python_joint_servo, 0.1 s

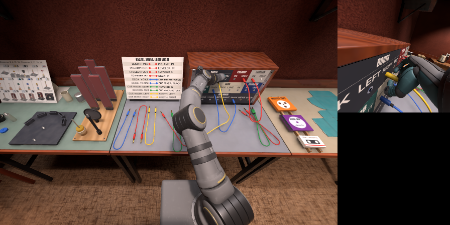R joints -29 62 -61 65 -5 32 105, 704 -141 224, 60 -19 -78, 8 -95 29, 13, tips 14 21 90, 14 58 91, 6 35 62. Torso joints 561. Base. Head 0 49. Camera 16 160 710, 66 0 -75, 0 -100 0
arm.servo_j([-0.514, 1.081, -1.058, 1.130, -0.086, 0.563, 1.827])
arm.gripper.move(0.013)
arm.move_thumb(0.014, 0.021, 0.090)
arm.move_index(0.014, 0.058, 0.091)
arm.move_middle(0.006, 0.035, 0.062)
torso.move(0.561)
base.move(0.000, 0.000, 0.000)
head.move(-0.001, 0.851)

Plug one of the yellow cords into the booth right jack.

arm.servo_j([-0.553, 1.039, -1.075, 1.196, -0.096, 0.547, 1.817])
arm.gripper.move(0.014)
arm.move_thumb(0.015, 0.021, 0.090)
arm.move_middle(0.005, 0.038, 0.069)
